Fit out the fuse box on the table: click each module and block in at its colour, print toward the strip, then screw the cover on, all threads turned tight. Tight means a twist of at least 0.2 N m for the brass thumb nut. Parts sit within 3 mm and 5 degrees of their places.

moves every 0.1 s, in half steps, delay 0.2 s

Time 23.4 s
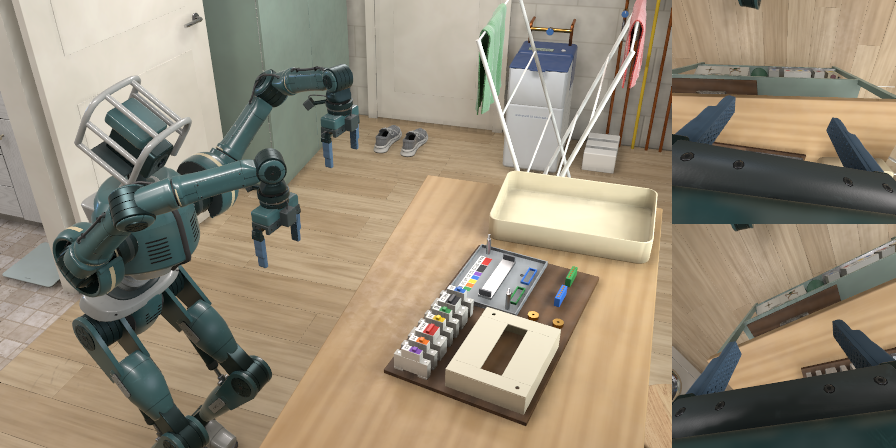C532 R458735592499600500555500583110e385692579 L493722686500600500556500583110e446693737

hold
R500496500 L500494500
R500484500e500484500 L500482500e500484500
R500466500e500466500 L500468500e500466500
R500452500e500454500 L500454500e500454500
R500446500e501454504 L500446500e499452496
R500450500e501456502 L500448500e500454497
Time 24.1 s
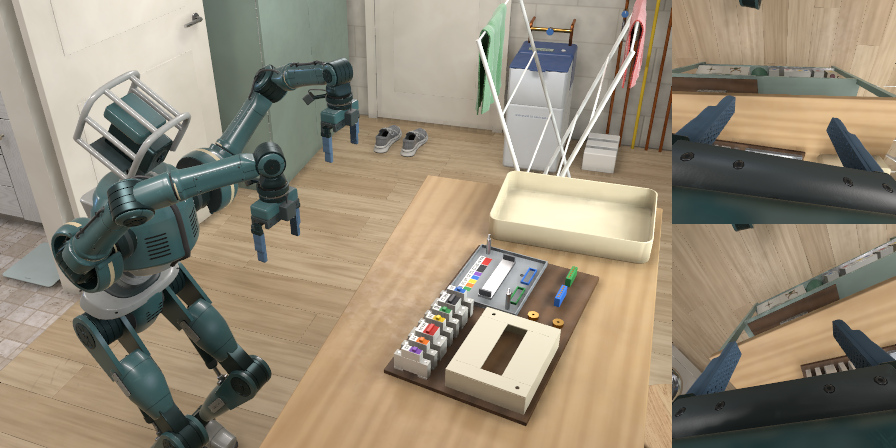C532 R458730592499600500555500583110e385689579 L493717686500600500556500583110e446689737

R500456500e500458500 L500456500e500456500
R500458500e500458500 L500460500e498458501
R500458500e500458500 L500458500e500458500
R500460500e500458500 L500460500e500460500
R500466500e499458496 L500464500e501460504
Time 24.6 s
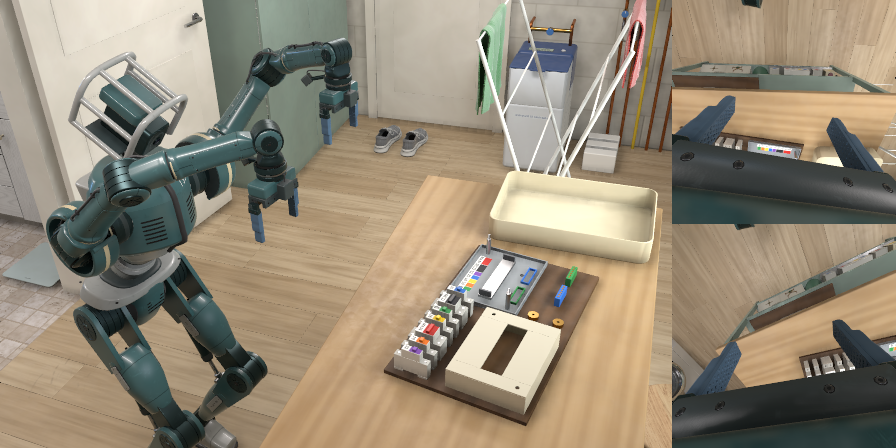C532 R458717592499600500555500583110e385677579 L493705686500600500556500583110e446677736

R500478500e499464496 L500478500e502468506
hold
hold
hold
hold
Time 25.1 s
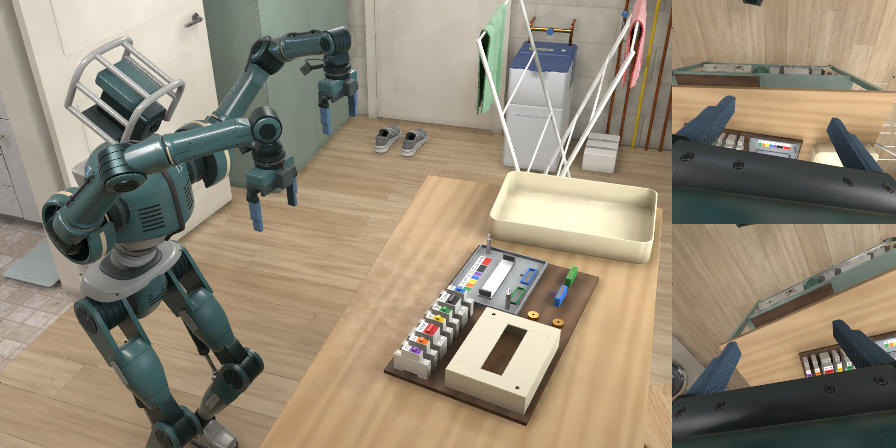C532 R458711592499600500555500583110e385668579 L493698686500600500556500583110e446669737

hold
B500501499
B501503495
B502507489
B503511482
B504515476
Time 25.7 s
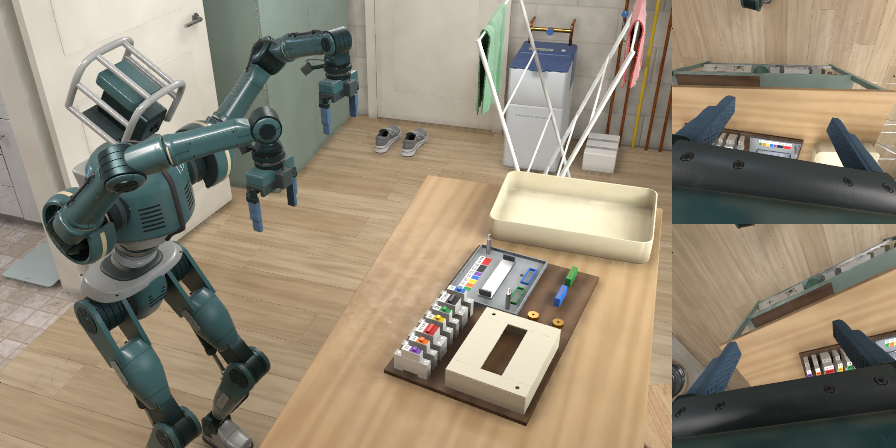C532 R458711592499600500556500583110e385668579 L494698685500600500557500582110e447669737

B505519470
B507522464
B508526459
B509528455
B509531450
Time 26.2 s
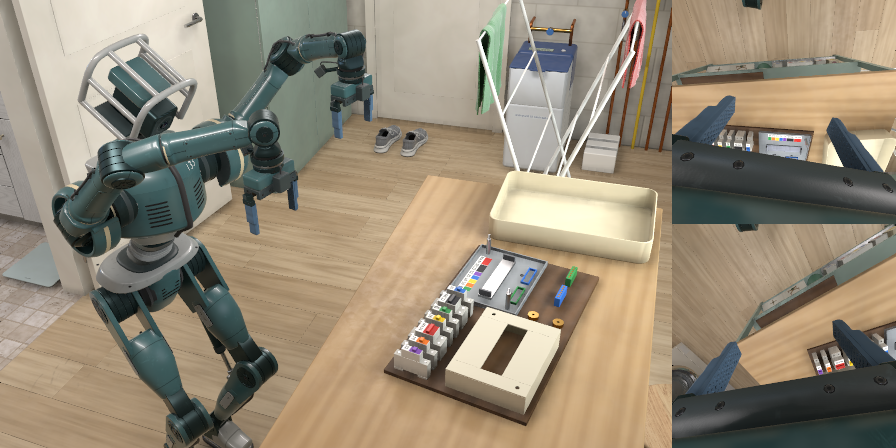C532 R457711588499600500564500576110e384668582 L503698677500600500565500576110e460669734

B510533446
B511535443
B512537440
B512538438
B512539437
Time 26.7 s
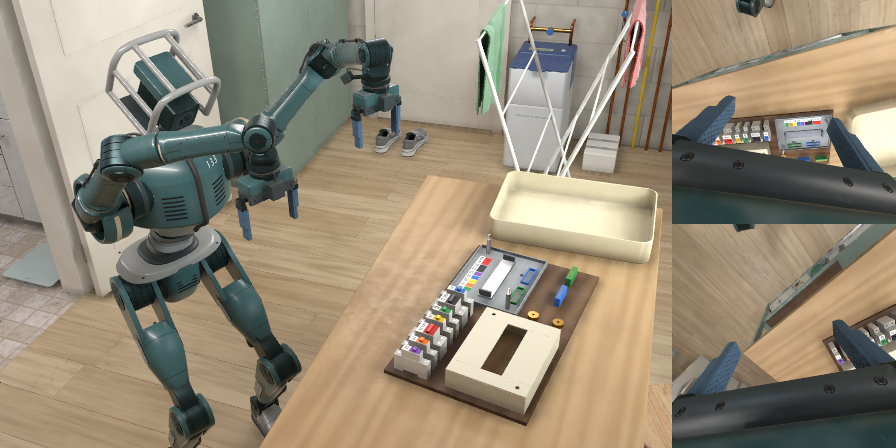C532 R456711581499600500578500563110e382668589 L518698659500600500578500562110e485669724

B513539437
B513539436
B513538437
B512538438
B511537440
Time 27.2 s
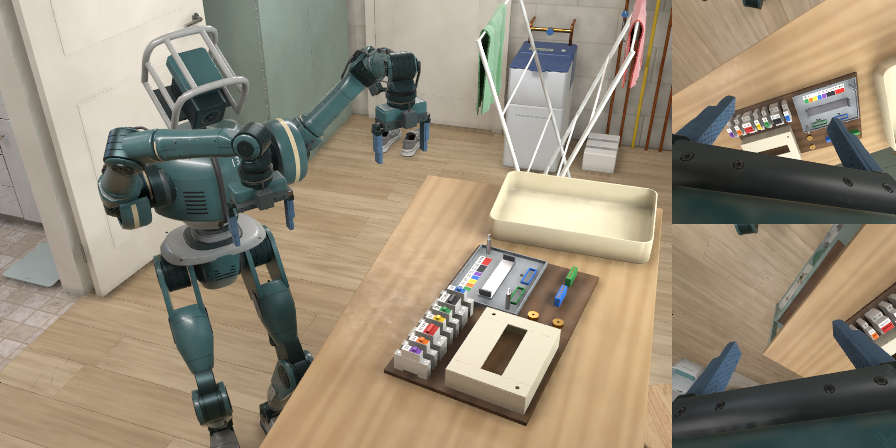C532 R452711573500600501590500543110e383668598 L530699635500600500591500542110e514669706

B511535442
B511533446
B510531450
B508528455
B507525459
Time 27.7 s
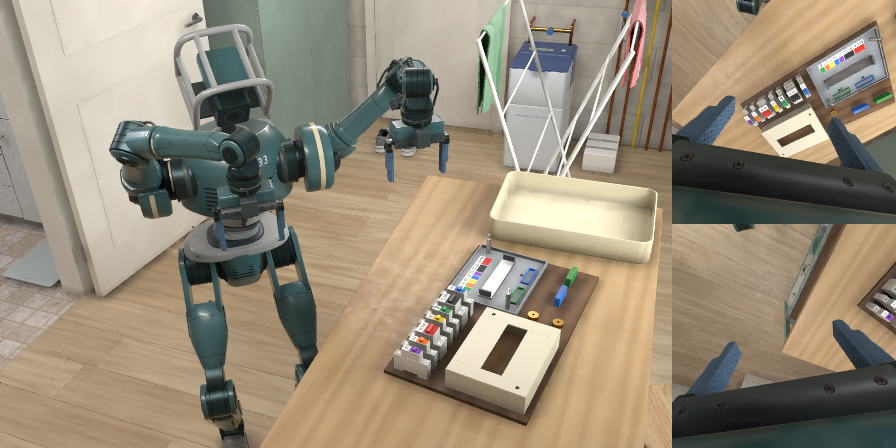C532 R447711567500600501597500523110e384668606 L537698611500600500597500522110e535669683

B507522464
B506519469
B504515475
B503511482
B502508488
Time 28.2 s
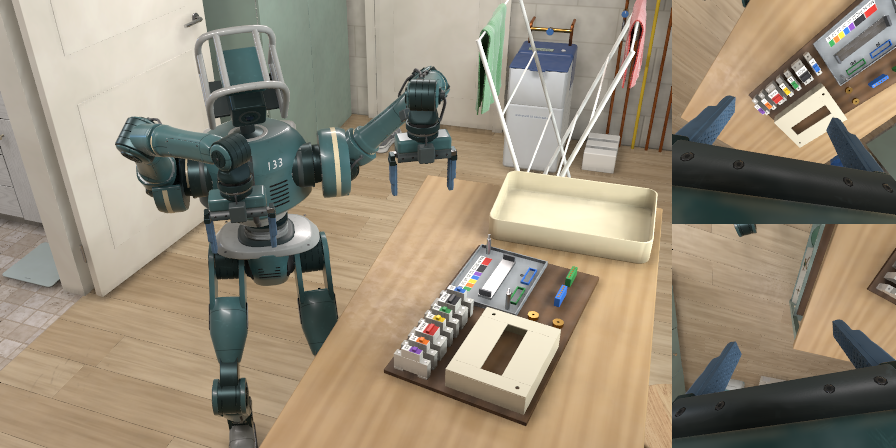C532 R443711563500600501600500510110e387668611 L538699595500600500600500509110e547669665

hold
hold
hold
hold
hold
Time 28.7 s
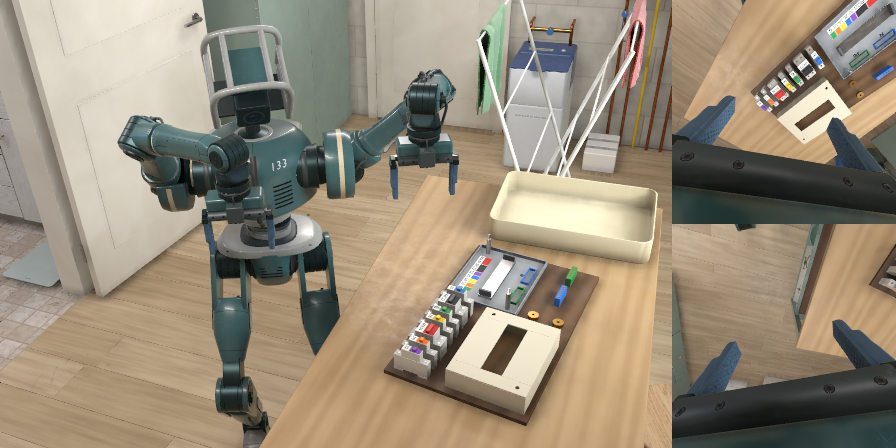C532 R442711563500600501600500507110e387668612 L538698592500600500600500506110e550669660

hold
L501500502
L508500504500498500500
L522502508497496500500
L534504513497494500500
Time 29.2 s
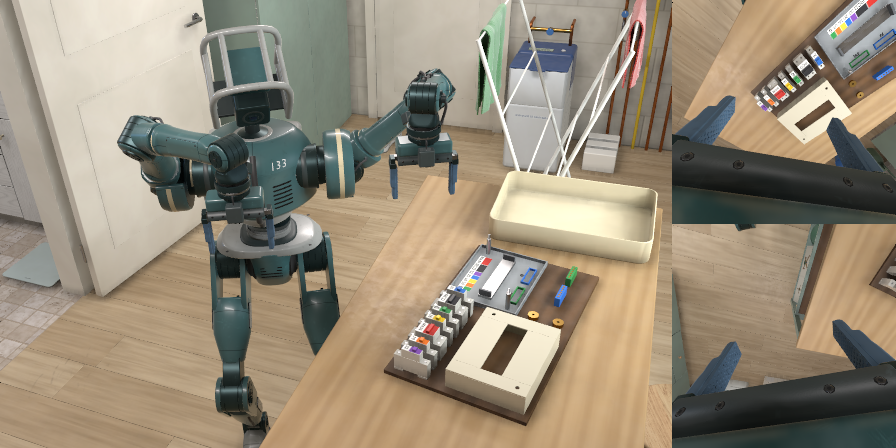C532 R442711563500600501600500507110e387668612 L538698592500600500600500506110e550669661

L545506517494490499500e514510527
L555508522494488499500e516512536
L563512529494488499500e522518539
L571520533496488501500e526526541
L575528534494486502500e528534544
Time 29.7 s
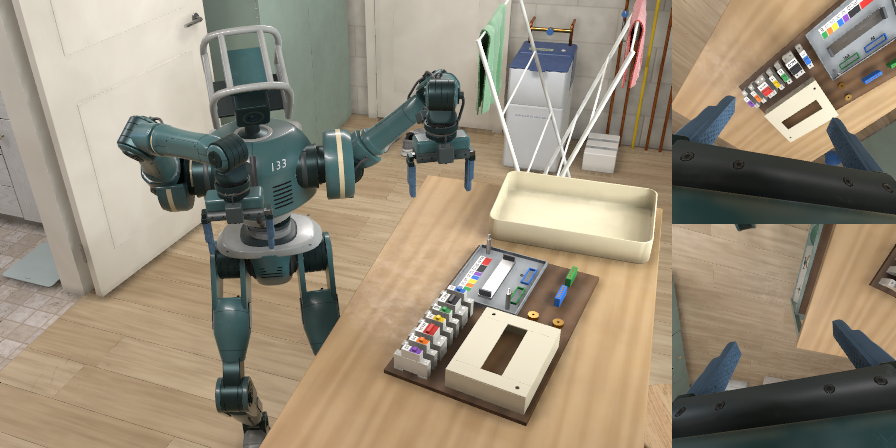C532 R442711563500600501600500507110e387668612 L547700595500600496599500513110e554672666

L576538539494486502500e531542547
L574548540495488504500e532550546
L572558537497488505500e531558541
L565570532497490505500e532566536
L553580524497496505500e531572529
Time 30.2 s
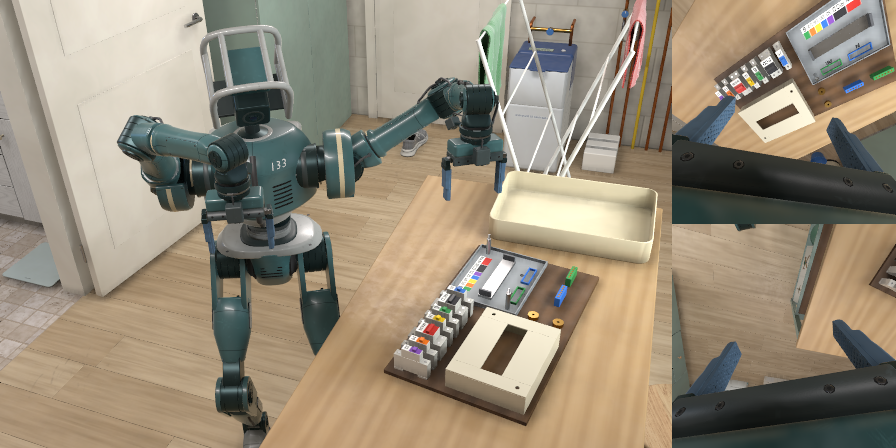C532 R442711563500600501600500507110e387668612 L566708604498600491597504524110e562682678

L540588514498500507500e528574521
L527594504499504508500e526580507
L511596491499508508500e523582497
L495594478499512508500e519578485
L481590467501516507500e515576475
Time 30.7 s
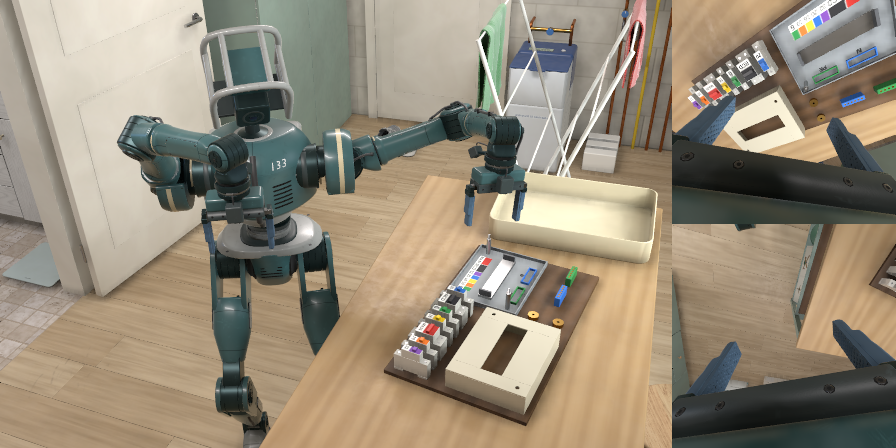C532 R442711563500600501600500507110e387668612 L579732609491599488596512525110e570701684

L469582459499522506500e514568463
L456570453499526506500
L447560448501528507500e503552451
Re497496500 L443550446501528504500e500538443
L440540446500530503500e497528443
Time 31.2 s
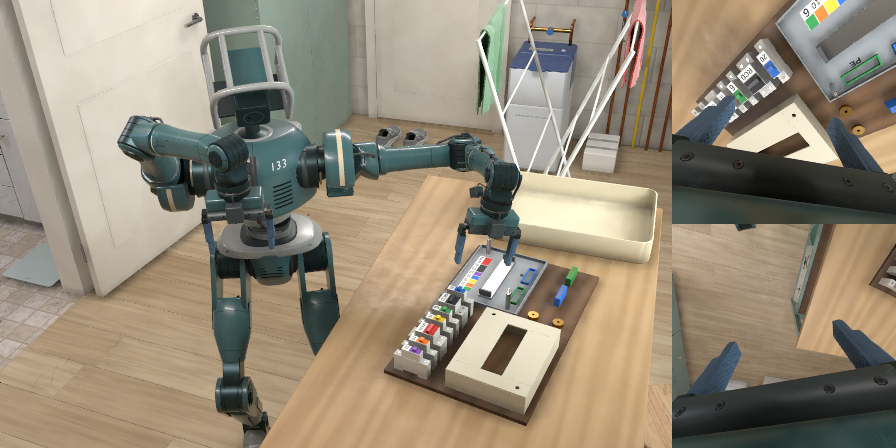C532 R442711563500600501600500507110e387669612 L571753598483598490598518507110e573720677

L437528446500532500500e495520437
L440520449502530499500e492508437
L443510453501530494500e490498441
L447504458499528493500e488494445
L451500460500528490500e488490450
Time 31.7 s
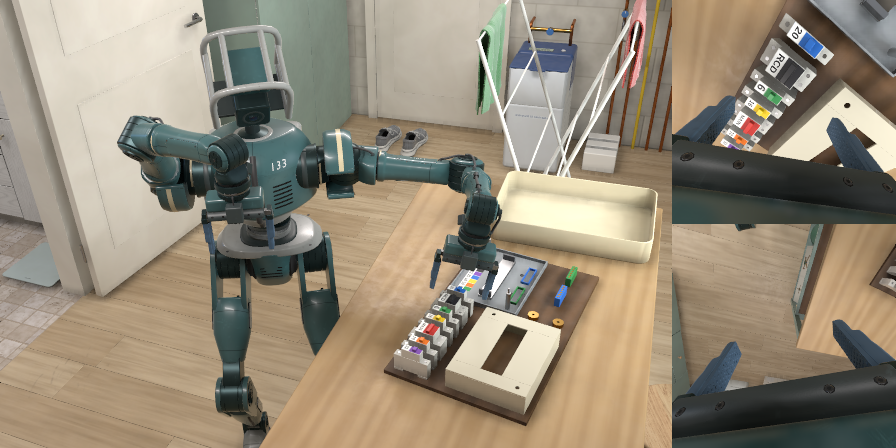C532 R442711563500600501600500507110e387669612 L555761585480598497596519481110e572727661

L458496465500524490500e488482453
L463492468500522487500e489478458
L470490473500520487500e487478462
Re497496500 L475490476500518487500e487478469
L482490481500514490500e488478476
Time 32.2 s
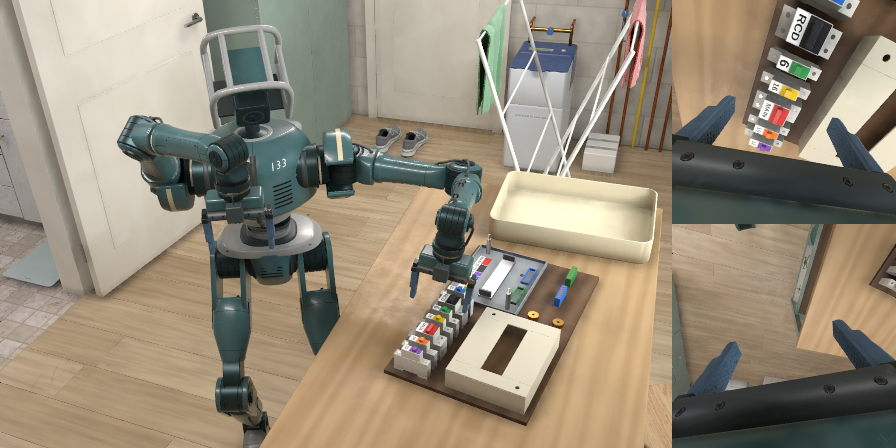C532 R442711563500600501600500507110e387668612 L544760575490600500591509459110e568723648

L484490484498512491500e489482478
L488490489499508493500e492486484
L492494494501506494500e494486489
L496498495500504497500e496496493
Le499498498
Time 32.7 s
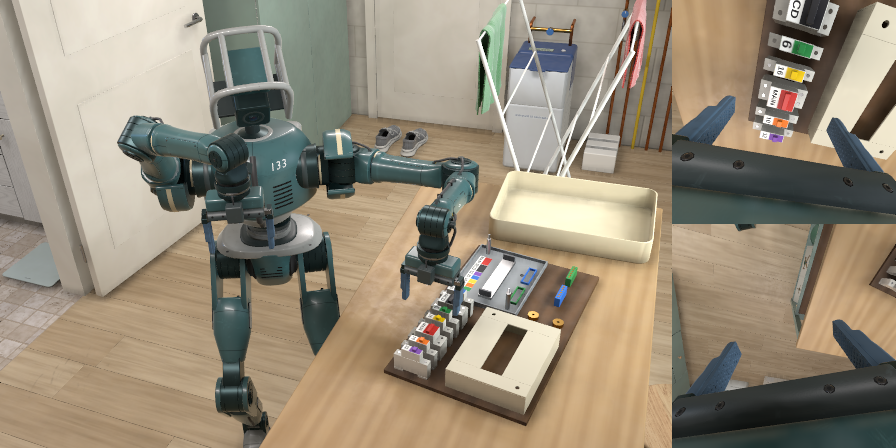C532 R442711563500600501600500507110e387669612 L540757571499600500586501449110e565718641

L500500500
hold
hold
L496520498499500498460
L493542495499502498460
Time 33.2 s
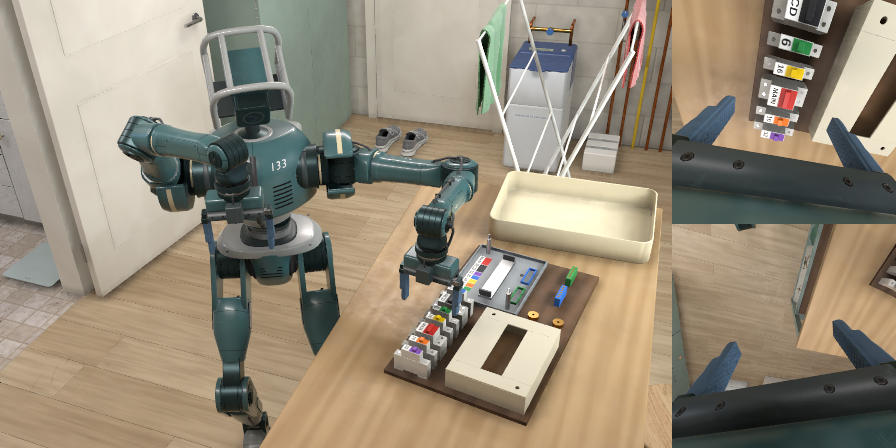C532 R442711563500600501600500507110e387669612 L539757571500600500585500448110e565717641

L495552497500502500460
L496548498500502500468
L497530500
hold
hold
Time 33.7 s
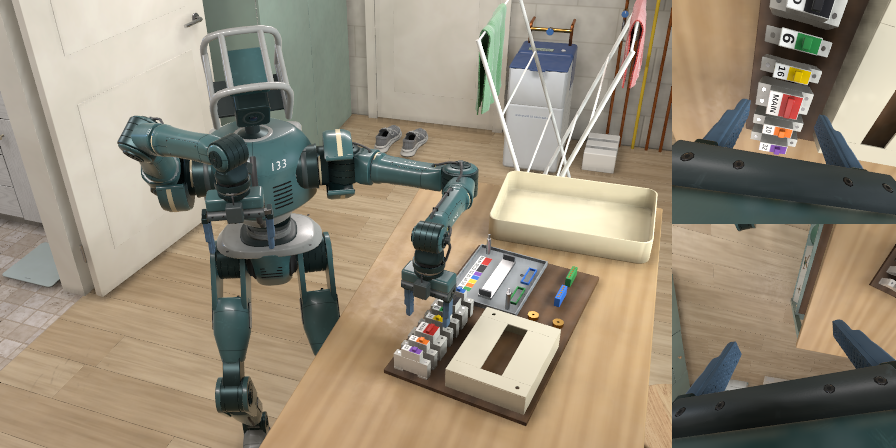C532 R442711563500600501600500507110e387669612 L538767570500600500585500447078e565720640

hold
L502518499
L502538499
L502550499
L500544500499498498469
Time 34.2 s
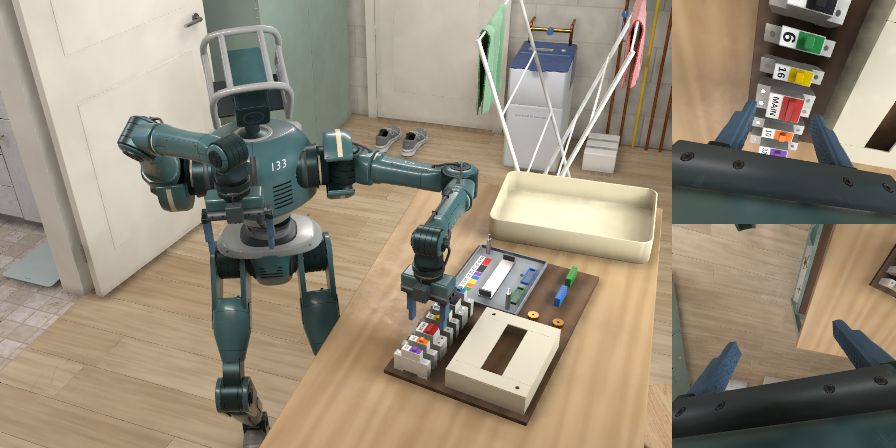C532 R442711563500600501600500507110e387669612 L538770570500600500585499447064e565721641

L500530500
L500510500500500500500
hold
hold
hold
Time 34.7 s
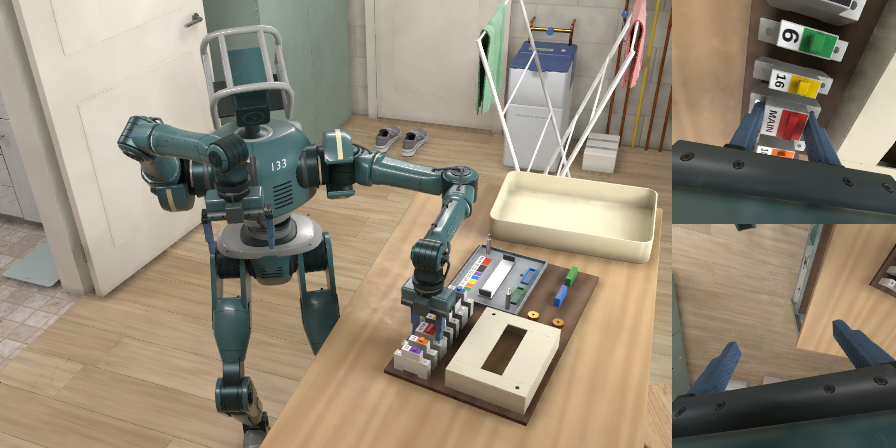C532 R442711563500600501600500507110e387669612 L538778570501600499585499447045e565724641

L499496498
L499480498
L499458498
L500428500
L501406502
L508406509e501470504
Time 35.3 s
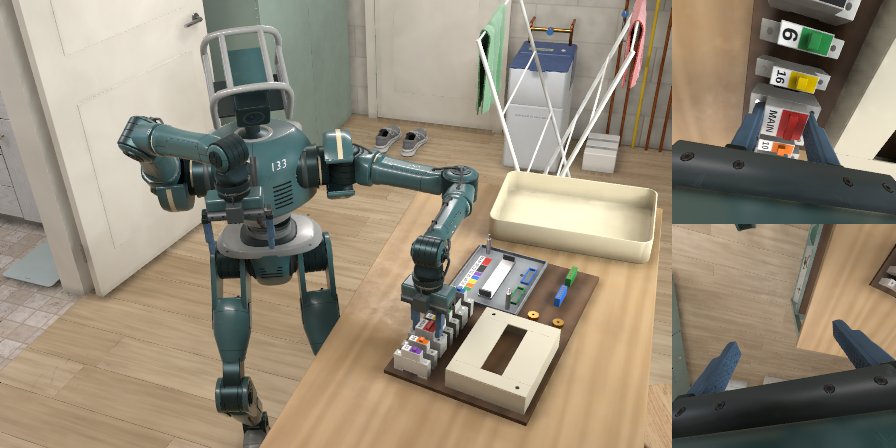C532 R442711563500600501600500507110e387669612 L538774570501600499585499447044e565723640

L518428522e507472518
L539458551
L561484577
L577496597
L582498603
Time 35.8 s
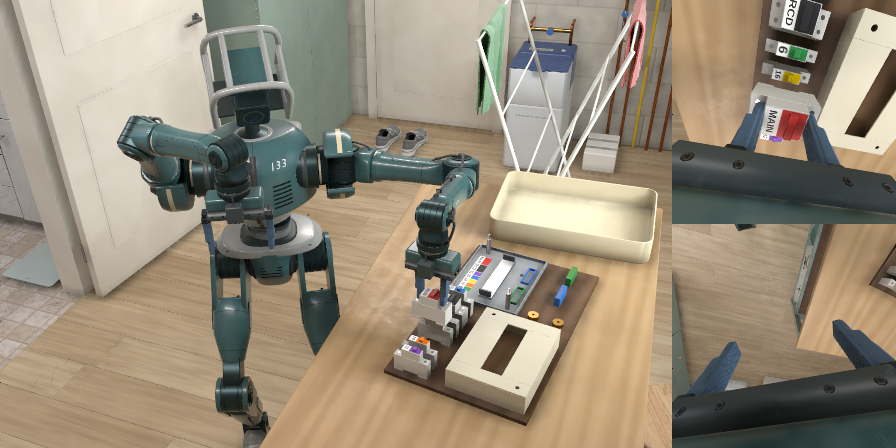C532 R442711563500600501600500507110e387668612 L542755575501600499585499447044e566717645

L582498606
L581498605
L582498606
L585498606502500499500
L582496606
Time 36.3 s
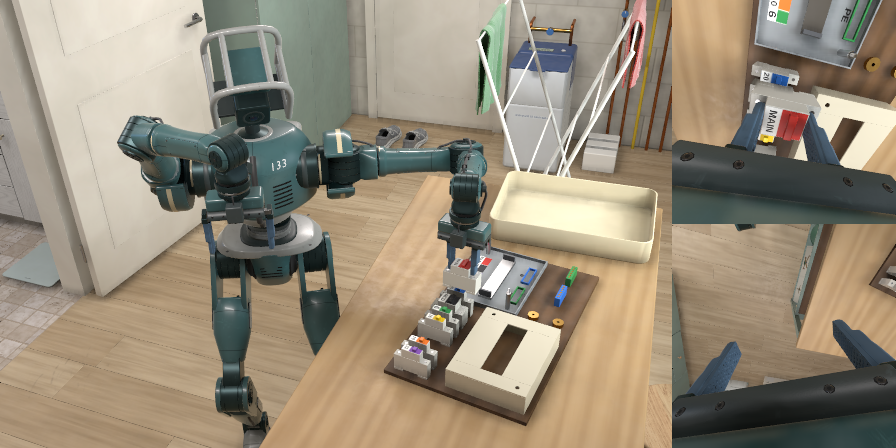C532 R442711563500600501600500507110e387668612 L561755598500600499585499447044e573721673

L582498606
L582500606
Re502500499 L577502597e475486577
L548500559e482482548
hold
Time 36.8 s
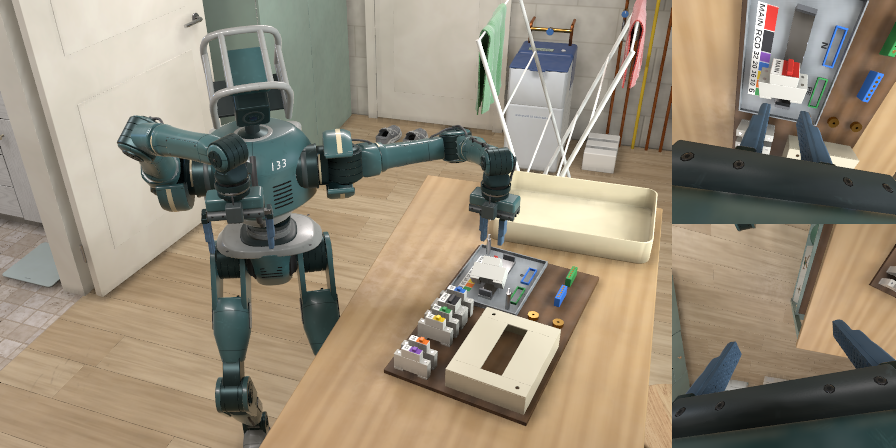C532 R442711563500600501600500507110e387668612 L583755626500600499585499447033e569724699

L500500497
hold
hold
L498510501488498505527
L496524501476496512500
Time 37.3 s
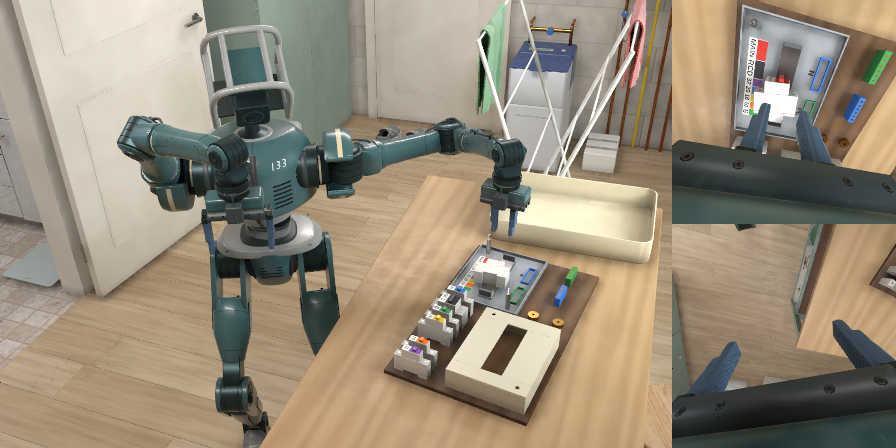C532 R442711563500600501600500507110e387668612 L591755636500600500585500447033e567721704

L494544505457494523500
L491558505440490531500
L491562505434488533500e446566576
L491558505437490534500
L493550504457494523500
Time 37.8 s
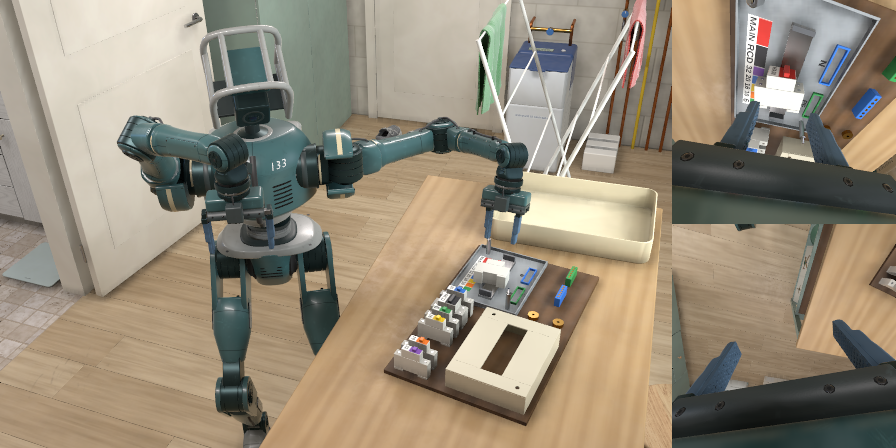C532 R442711563500600501600500507110e387668612 L590763636486595472587498451060e561726716

L497540503477496513500
L498522501
L500508500498500501500
hold
hold
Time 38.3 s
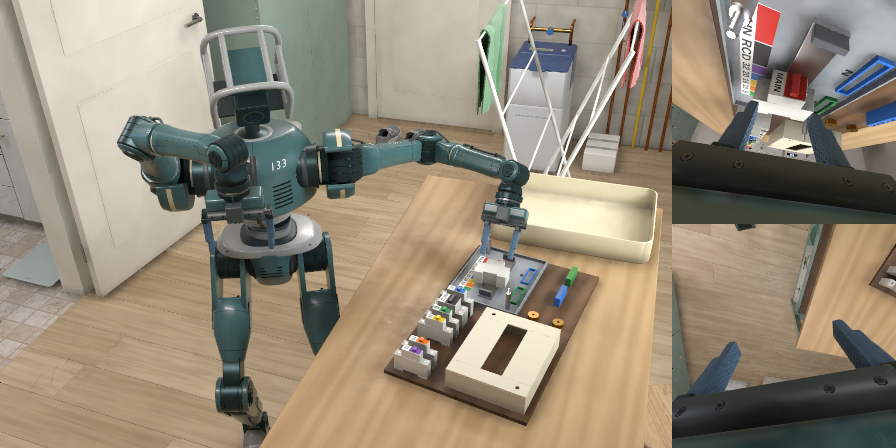C532 R442711563500600501600500507110e387669612 L588775637472576442590500456060e553739725

L500510500500500500500
L499524498
L499534498
L499538498499500498500
L500536500
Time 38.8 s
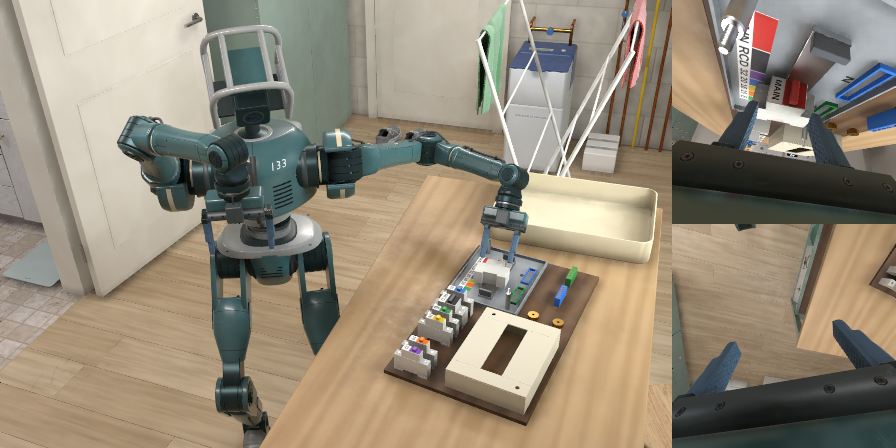C532 R442711563500600501600500507110e387668612 L588778636472576442590499456060e553739725

L500528500500500500473
L500516500
hold
hold
hold
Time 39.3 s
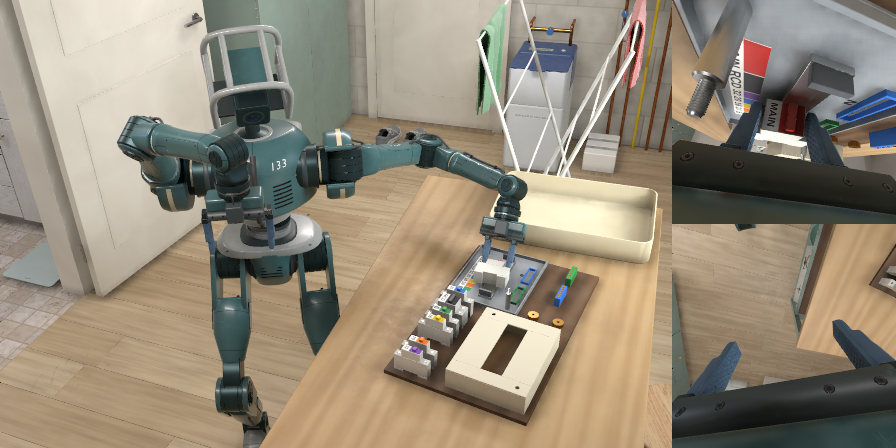C532 R442711563500600501600500507110e387668612 L588785636472576441590499456046e552741724

hold
L501496502
L501482502
L500462500
L500440500506502495500
L504430502517502489500e515466493
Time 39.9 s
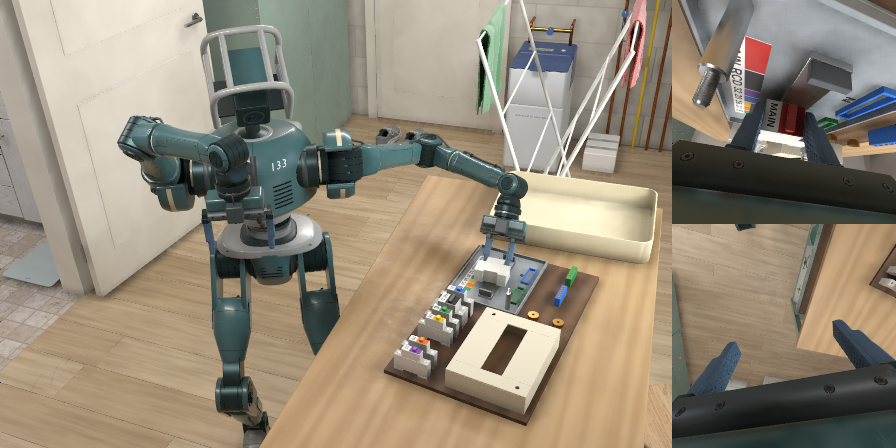C532 R442711563500600501600500507110e387669612 L588783636472576442590499456045e553741725

L507450505533502481500e524454483
L510480510547502475500e528448477
L513498513553502470500
L514500514554502468500
L514498514557502469500
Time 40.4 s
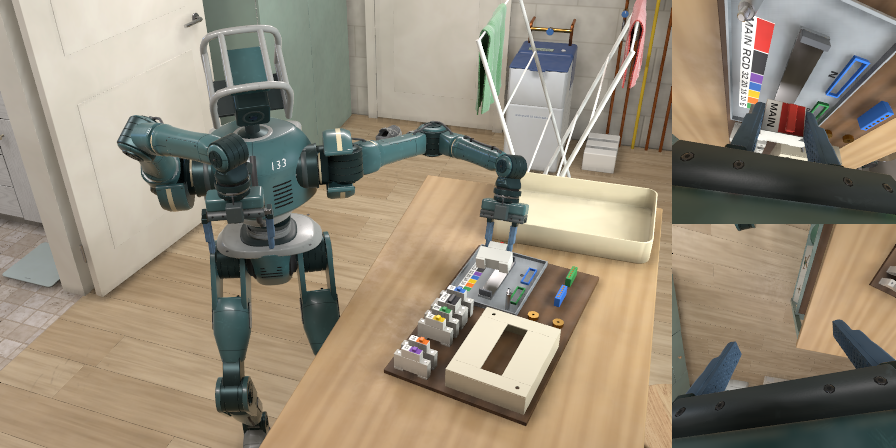C532 R442711563500600501600500507110e387668612 L590772638485593465589497454045e557731722

L514496514557502469500
L514496514556504470500e533478436
L513494515557504471500
L513492515557502471500
L511492514554502471500
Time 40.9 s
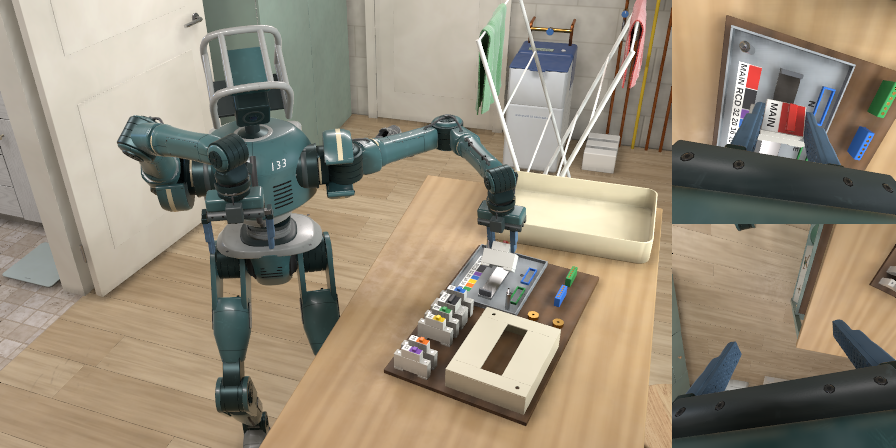C532 R442711563500600501600500507110e387668612 L594772642514598515586495450045e565720709

L508492509542502479500
L505494506527500486500
L504494505518500490500
L504494505516500492500e503492479
L505494503518500490500e504482473
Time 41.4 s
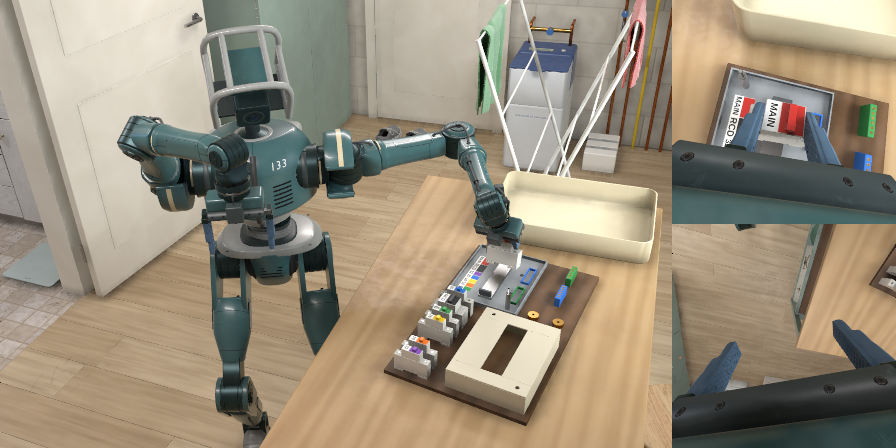C532 R442711563500600501600500507110e387668612 L597770645533581549585497448045e571718694

L503496503519500492500e503474472
L503494503516502492500e501470470
L503494503516502492500e501474470
L501494502515500493500e501478473
L500498500509500495500
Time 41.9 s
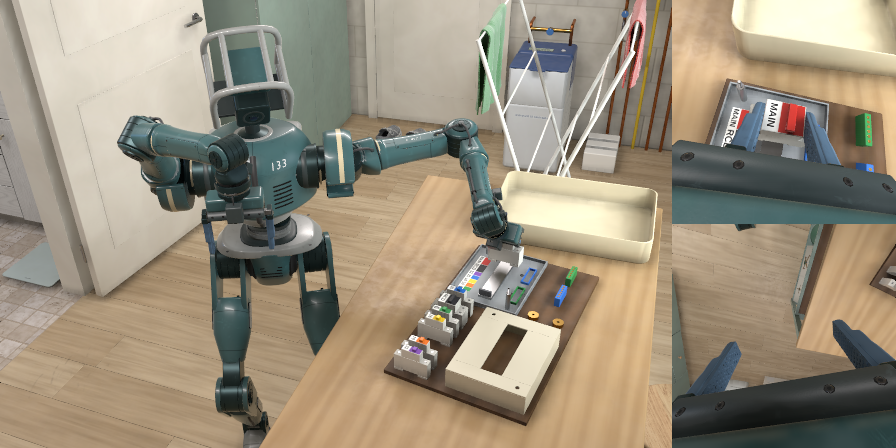C532 R442711563500600501600500507110e387668612 L598769646538571559585499447045e572714687

hold
hold
L503506503
L504516507501500502500
L502522509
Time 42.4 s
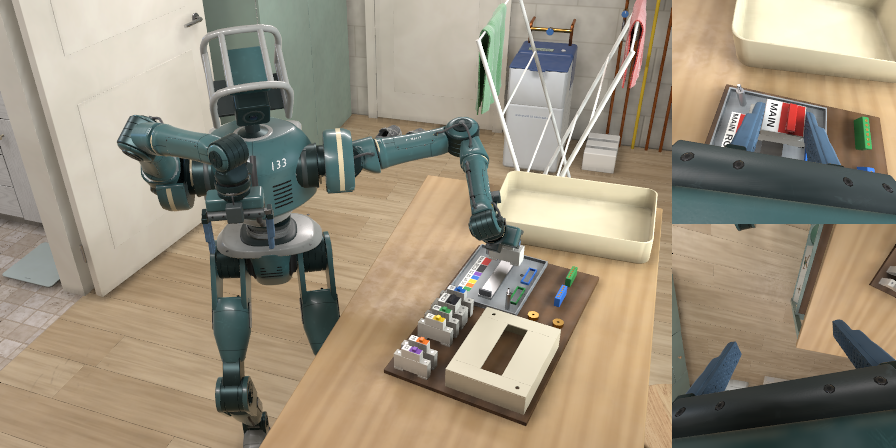C532 R442711563500600501600500507110e387668612 L598769646541565564585499447045e572711683

L501522507
L501520504502500499500
L501516502
L500508500
hold
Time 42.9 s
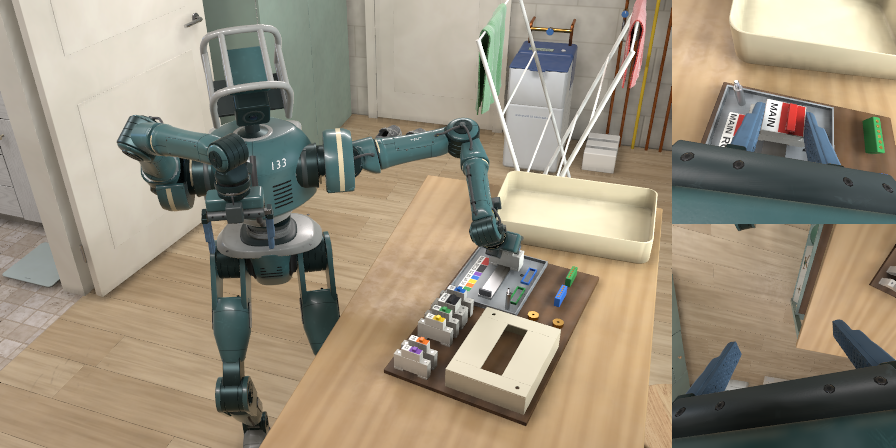C532 R442711563500600501600500507110e387668612 L598774648541564565585500447045e572712683

hold
hold
L500500500
L500504500500500500515
hold
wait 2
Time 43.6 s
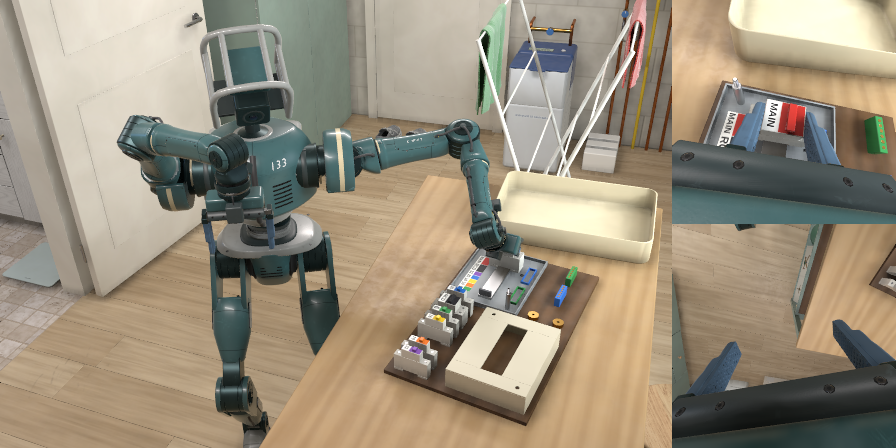C532 R442711563500600501600500507110e387668612 L599775648541564565585500447045e572712682

L500500500497500503500
L499496498488500507500
L499492498477500513500
L499488498465500521500
L500486497456500528500
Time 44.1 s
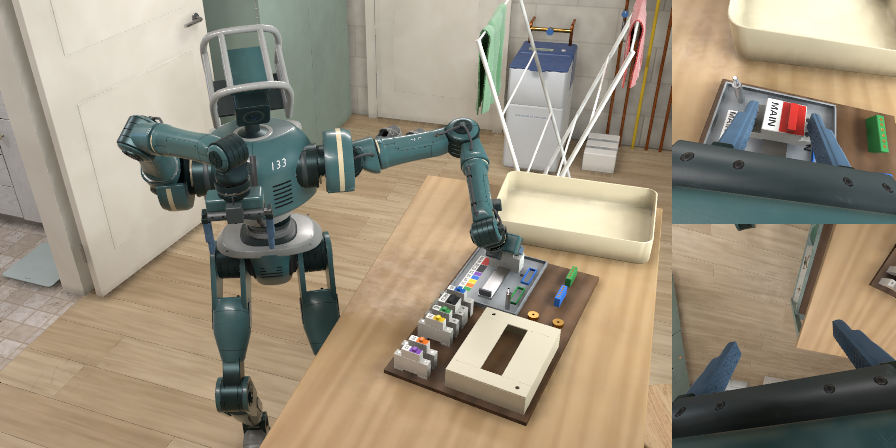C532 R442711563500600501600500507110e387668612 L599775648539567562585500447060e572711683

L500488497450500531500
L499494496447500530500
L499498496447500530500
L501500494450500531500
L501500494459500526500
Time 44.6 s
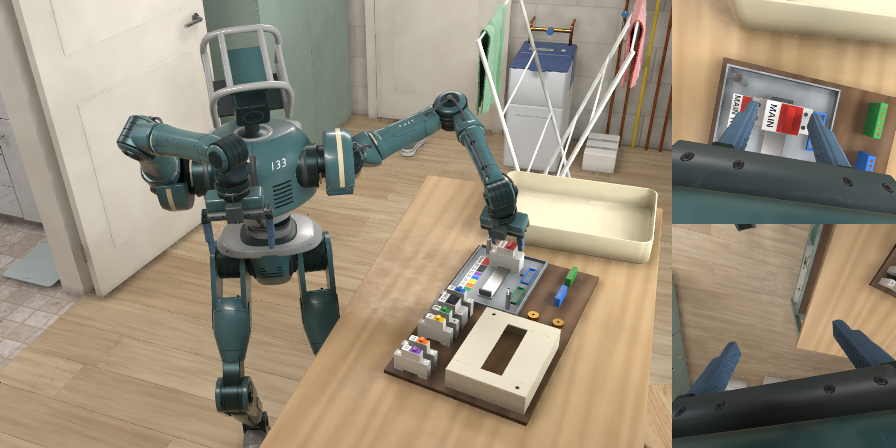C532 R442711563500600501600500507110e387668612 L598773647522591535585500447060e566698698

L499500496471500518500
L499500498484500508500
hold
hold
hold
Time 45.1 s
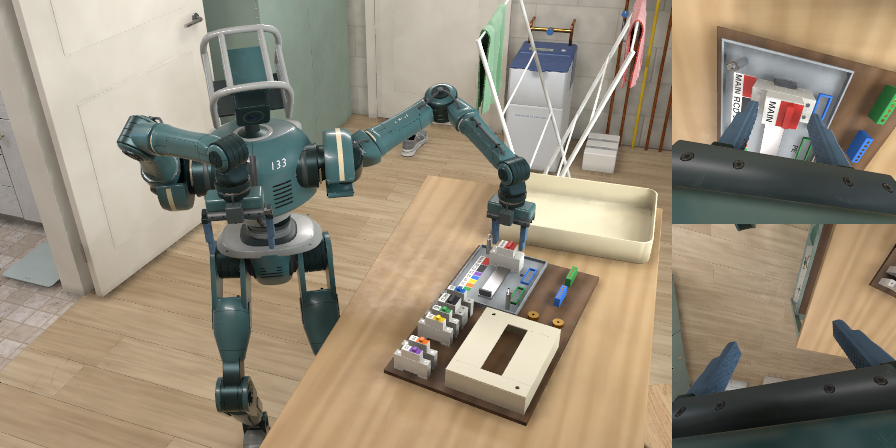C532 R442711563500600501600500507110e387668612 L598773646500600499585500447060e561698709

L498510501501500502500
L497520503
L497524503501500502500
L497522500
L500514500
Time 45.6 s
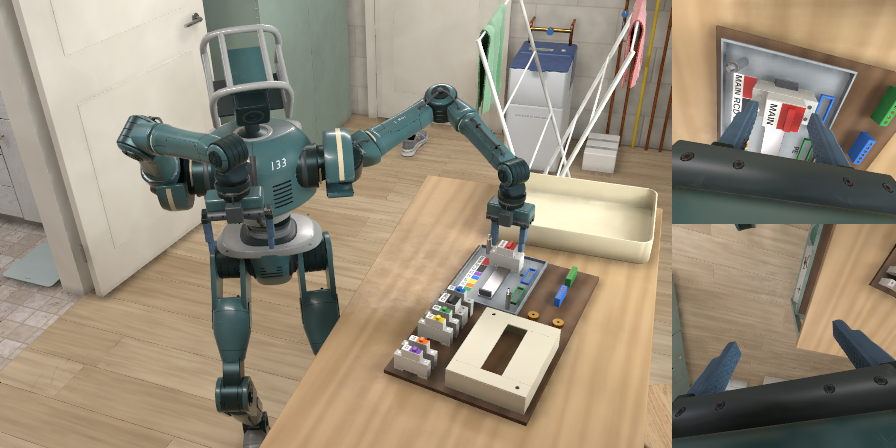C532 R442711563500600501600500507110e387668612 L598774646500600499585500447060e561698709

hold
hold
L500500500500500500473
hold
hold
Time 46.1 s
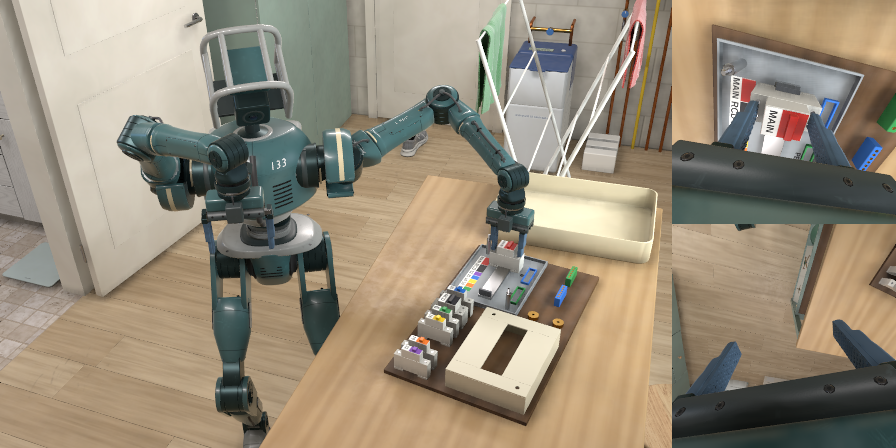C532 R442711563500600501600500507110e387668612 L597778646499600500585501447060e562699708

hold
hold
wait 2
L500508500
L500518500
L500526500
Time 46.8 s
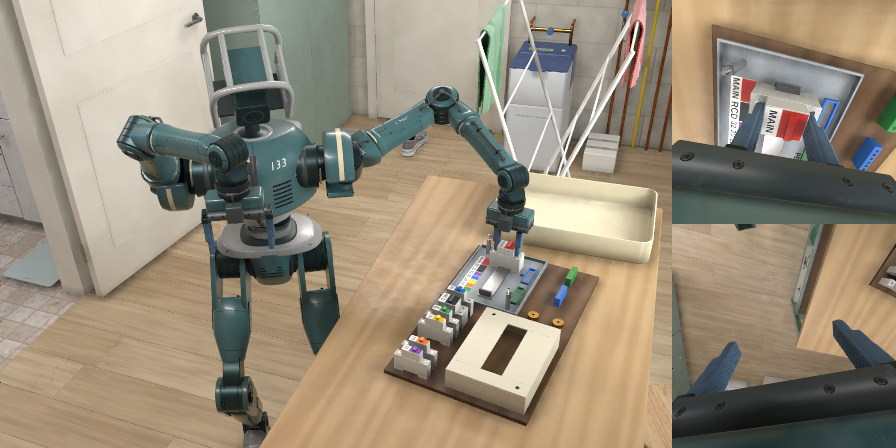C532 R442711563500600501600500507110e387668612 L597778646499600500585501447044e562699708

L500534500
L500536500
hold
hold
hold
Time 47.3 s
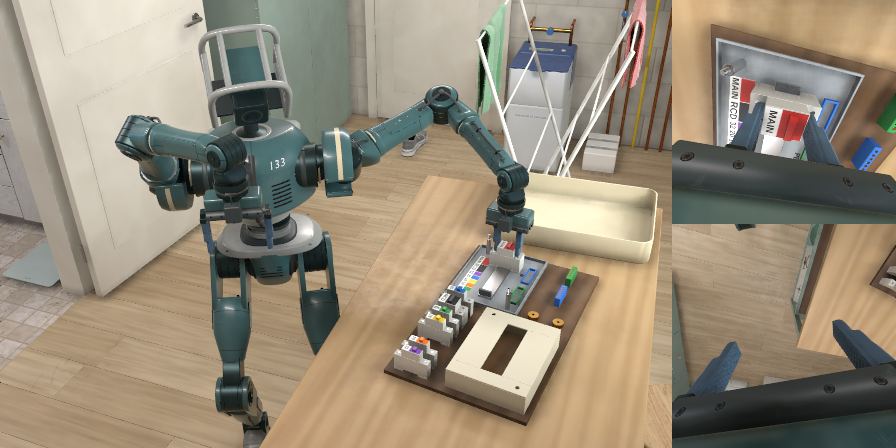C532 R442711563500600501600500507110e387668612 L597778646500600499585500447044e562699708

L500524500
L500514500
L500504500
L499496498
L499494498
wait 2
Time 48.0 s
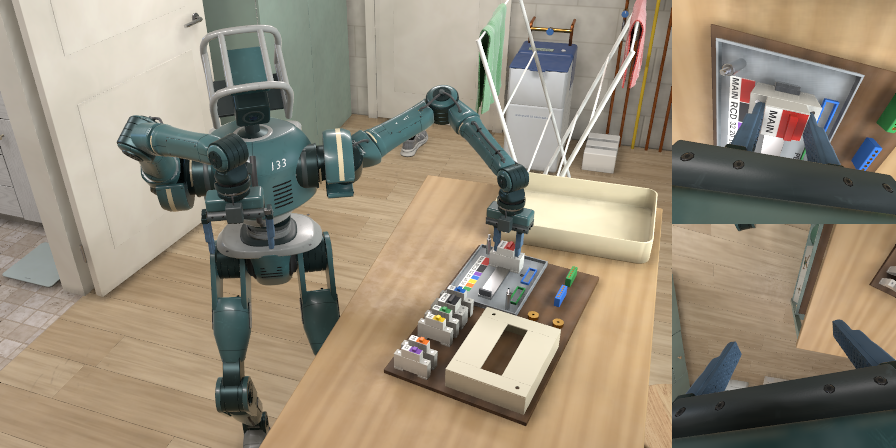C532 R442711563500600501600500507110e387668612 L598778646500600500585500447044e562699708

L500498500500500500500
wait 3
L499498498500500500510
hold
L498500501
hold
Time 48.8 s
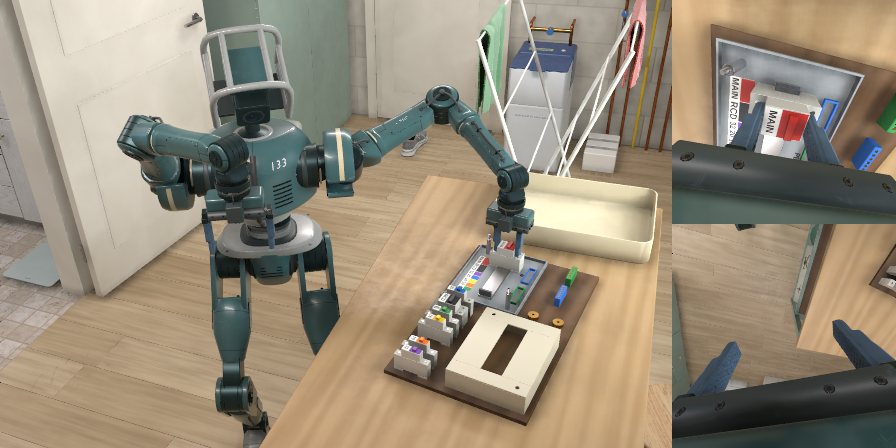C532 R442711563500600501600500507110e387668612 L598778646500600499585500447049e562699708

hold
L500484500
L500462500501502502510
L499432498
L499412498
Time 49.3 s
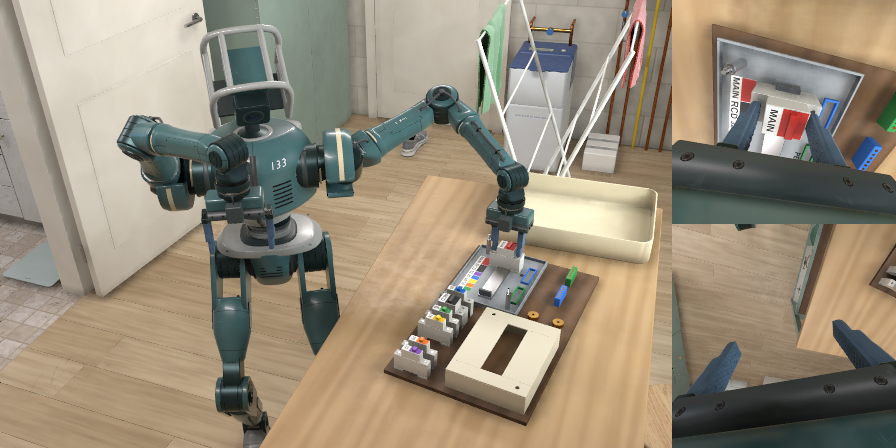C532 R442711563500600501600500507110e387668612 L597777646500600500585500447054e562698708

L500416500
L502438499
L502468499500500500500
hold
hold
